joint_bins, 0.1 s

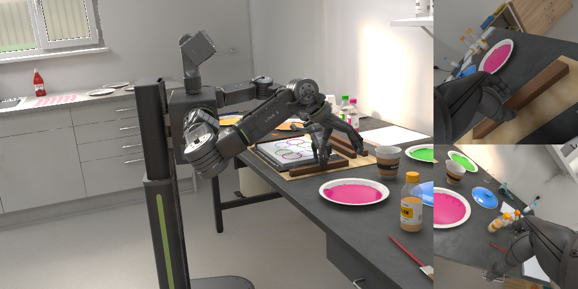R joints 141 92 -113 105 87 -81 13, 443 -470 252, 0 0 -100, 100 0 0, 81, tips 13 -10 103, 18 89 104, 3 90 105, -11 90 102, -24 88 86. L joints 94 34 -108 97 105 -39 -21, 508 22 44, 0 0 -100, -24 97 0, 32, tips 13 -17 105, 20 -61 105, 5 -62 105, -9 -33 56, -18 -33 50. Torso joints 629. Base. Camera 118 -1589 645, 0 96 -29, 100 -3 -9

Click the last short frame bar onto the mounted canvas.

128 128 128 128 128 128 128 255 128 128 128 128 128 128 128 128 128 128 128 128 128 128 128 127 128 128 127 127 129 128 73 128 126 128 128 130 128 128 130 128 128 128 128 128 128 128 128 128 128 128
